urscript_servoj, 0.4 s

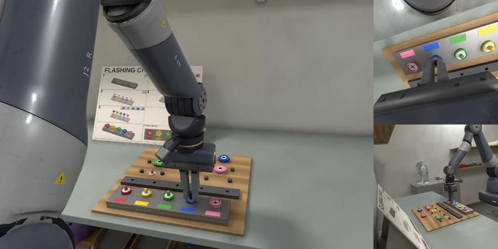R joints 11 36 103 0 41 -11, 440 -74 51, 0 0 -100, 0 100 0, 9. Torso joints 498. Base. Camera -50 -216 417, 90 26 -36, 26 -96 -5
servoj([0.1925, 0.6208, 1.7986, -0.0037, 0.7220, -0.1909])
rq_move(233)
set_torso([0.498])
set_base([0.000, 0.000, 0.0000])

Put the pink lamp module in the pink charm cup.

servoj([0.1925, 0.6136, 1.7981, -0.0038, 0.7298, -0.1913])
rq_move(216)
set_base([0.000, 0.000, 0.0002])
